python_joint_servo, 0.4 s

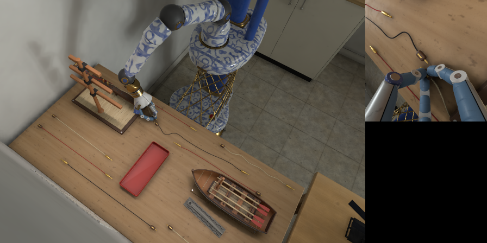R joints 11 61 -11 84 53 60 37, 568 -28 18, 3 57 -82, -4 -82 -57, 5, tips 0 -8 145, 12 3 145, -11 4 145. Torso joints 589. Base. Camera 1043 386 1152, -42 -22 -88, -55 83 6
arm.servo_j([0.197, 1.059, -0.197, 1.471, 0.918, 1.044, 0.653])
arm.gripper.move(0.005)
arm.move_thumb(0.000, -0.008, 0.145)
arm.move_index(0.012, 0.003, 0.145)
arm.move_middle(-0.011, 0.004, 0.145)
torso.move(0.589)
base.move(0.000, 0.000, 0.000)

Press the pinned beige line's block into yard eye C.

arm.servo_j([0.188, 0.996, -0.209, 1.496, 0.898, 1.074, 0.683])
arm.gripper.move(0.000)
arm.move_thumb(0.000, 0.002, 0.139)
arm.move_index(-0.007, -0.004, 0.135)
arm.move_middle(0.007, -0.003, 0.134)
